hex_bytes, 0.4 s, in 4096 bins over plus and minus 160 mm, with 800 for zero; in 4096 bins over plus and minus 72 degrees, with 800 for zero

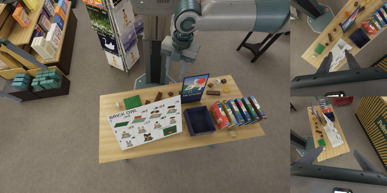R -418 355 254, 55 82 -16, -29 0 -96, 128. L 108 483 370, 0 100 -1, 88 -1 -47, 52. Base. Camera 910, -5 88 47, 100 5 0

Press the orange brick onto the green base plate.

7FA8007FD800800800000ACB5EEC248168BA71A97F800800800
